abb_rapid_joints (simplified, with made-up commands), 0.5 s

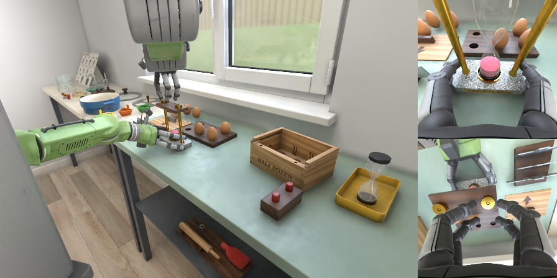R joints -27 37 18 55 125 141 102, 580 57 178, 0 0 -100, 64 77 0, 35, tips 17 -26 146, 18 25 146, -18 23 147, -18 -23 147. L joints -9 -7 -9 97 61 -31 38, 533 39 31, 77 -48 -42, -53 -85 0, 103, tips 19 64 149, 18 -55 151, -18 -73 146, -18 80 143. Torso joints 827. Base. Camera -190 -322 390, 87 25 -43, 26 -96 -4
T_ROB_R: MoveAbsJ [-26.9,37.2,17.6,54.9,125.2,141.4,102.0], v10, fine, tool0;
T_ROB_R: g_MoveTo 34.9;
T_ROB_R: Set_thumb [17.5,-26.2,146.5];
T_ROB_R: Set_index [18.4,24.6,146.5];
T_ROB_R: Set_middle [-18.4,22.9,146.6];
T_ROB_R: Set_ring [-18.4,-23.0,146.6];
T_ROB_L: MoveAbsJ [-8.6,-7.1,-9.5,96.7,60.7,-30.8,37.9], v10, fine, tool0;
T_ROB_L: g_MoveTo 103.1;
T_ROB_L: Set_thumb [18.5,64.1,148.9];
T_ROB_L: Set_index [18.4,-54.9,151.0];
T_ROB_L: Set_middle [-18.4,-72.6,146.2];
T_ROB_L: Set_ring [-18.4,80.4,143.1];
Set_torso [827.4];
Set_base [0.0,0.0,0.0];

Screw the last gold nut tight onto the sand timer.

T_ROB_R: MoveAbsJ [-26.9,32.7,27.4,54.6,115.8,152.8,92.9], v80, fine, tool0;
T_ROB_R: g_MoveTo 59.9;
T_ROB_R: Set_thumb [18.2,-38.1,146.7];
T_ROB_R: Set_index [18.4,37.9,146.4];
T_ROB_R: Set_middle [-18.4,37.7,146.7];
T_ROB_R: Set_ring [-18.4,-37.7,146.7];
T_ROB_L: MoveAbsJ [-8.7,-7.2,-9.5,96.8,60.6,-30.4,37.8], v10, fine, tool0;
T_ROB_L: g_MoveTo 119.0;
T_ROB_L: Set_thumb [18.5,73.8,146.8];
T_ROB_L: Set_index [18.4,-65.9,149.0];
T_ROB_L: Set_middle [-18.4,-79.6,143.7];
T_ROB_L: Set_ring [-18.4,87.3,137.9];
Set_base [0.0,0.1,0.0];
